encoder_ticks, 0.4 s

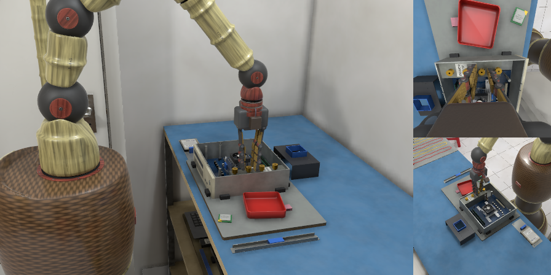R joints 1 10 34 96 0 39 87, 556 -6 104, 0 0 -100, -100 -5 0, 26. Torso joints 250. Camera 184 -1145 686, 19 90 -39, 98 -20 1
2055,2166,2440,3143,2046,2486,3037,26,250

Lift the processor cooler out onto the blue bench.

2016,2149,2420,3139,2047,2528,2822,66,250
